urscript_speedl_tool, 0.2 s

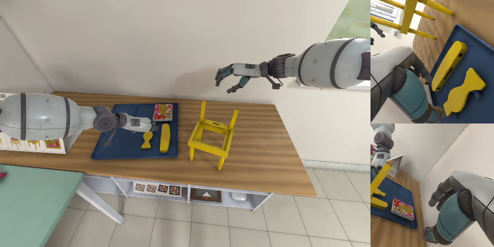R 193 418 659, -48 84 24, -83 -53 18, 50, tips 21 22 154, 30 93 155, 6 94 154. L -198 603 546, 4 81 59, -100 6 0, 42, tips 21 -15 153, 21 -101 154, 9 -55 93. Base. Head 6 46. Camera 687, 0 72 69, 100 0 0

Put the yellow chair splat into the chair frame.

speedl(in_tool([0.001, 0.002, -0.001, 0.00, 0.00, 0.00]), a=5) # right
rq_move(146) # right
set_thumb([0.000, 0.000, 0.000]) # right
set_index([0.000, 0.000, 0.000]) # right
set_middle([0.000, 0.000, 0.000]) # right
speedl(in_tool([0.035, 0.041, 0.067, -0.05, 0.05, -0.04]), a=5) # left
rq_move(163) # left
set_thumb([0.000, 0.000, 0.000]) # left
set_index([0.000, 0.000, 0.000]) # left
set_middle([0.000, 0.000, 0.000]) # left
set_base([0.000, 0.000, 0.00])
set_head([0.00, 0.00])
